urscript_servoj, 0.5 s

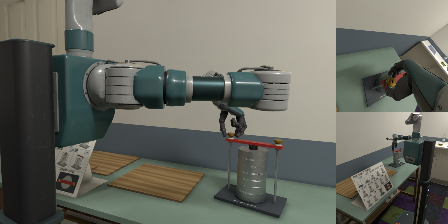R joints 89 62 -84 114 55 -101 98, 530 -285 248, 0 2 -100, 64 -77 -1, 34, tips 15 22 124, 24 71 126, 7 72 125, -10 40 65, -21 39 58. Torso joints 720. Base. Camera -368 -553 416, 84 53 -10, 53 -85 2
servoj([1.5469, 1.0757, -1.4693, 1.9859, 0.9609, -1.7572, 1.7077])
rq_move(165)
set_thumb([0.015, 0.022, 0.124])
set_index([0.024, 0.071, 0.126])
set_middle([0.007, 0.072, 0.125])
set_ring([-0.010, 0.040, 0.065])
set_little([-0.021, 0.039, 0.058])
set_torso([0.720])
set_base([0.000, 0.000, 0.0000])

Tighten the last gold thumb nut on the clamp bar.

servoj([1.4801, 1.3345, -1.3961, 1.9804, 1.2720, -1.0776, 0.5382])
set_thumb([0.015, 0.023, 0.124])
set_little([-0.021, 0.039, 0.060])
set_base([0.000, 0.000, -0.0004])
